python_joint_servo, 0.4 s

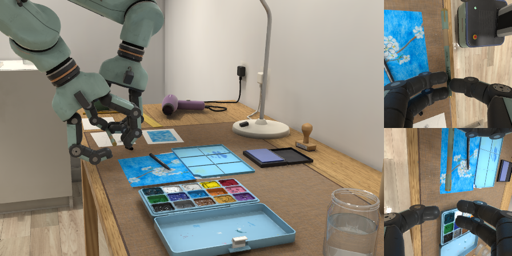R joints -63 68 -42 92 3 19 31, 672 122 92, 53 0 -85, 85 -1 53, 27, tips 0 -26 158, 15 24 160, -15 24 160. L joints 6 59 7 57 -58 101 -22, 671 281 92, -31 0 -95, -95 0 31, 1, tips 0 14 158, 15 -10 160, -15 -9 160. Torso joints 460. Camera 532 -759 381, 31 91 -26, 95 -31 2
right.servo_j([-1.098, 1.182, -0.732, 1.610, 0.044, 0.335, 0.533])
right.gripper.move(0.027)
right.move_thumb(0.000, -0.026, 0.158)
right.move_index(0.015, 0.024, 0.160)
right.move_middle(-0.015, 0.024, 0.160)
left.servo_j([0.113, 1.027, 0.130, 1.000, -1.004, 1.763, -0.391])
left.gripper.move(0.001)
left.move_thumb(0.000, 0.014, 0.158)
left.move_index(0.015, -0.010, 0.160)
left.move_middle(-0.015, -0.009, 0.160)
torso.move(0.460)

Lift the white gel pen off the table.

right.servo_j([-1.101, 1.188, -0.731, 1.600, 0.045, 0.340, 0.535])
left.servo_j([0.113, 1.027, 0.130, 0.998, -1.004, 1.766, -0.393])
left.move_thumb(0.000, 0.009, 0.155)
left.move_index(0.015, -0.006, 0.158)
left.move_middle(-0.015, -0.006, 0.158)
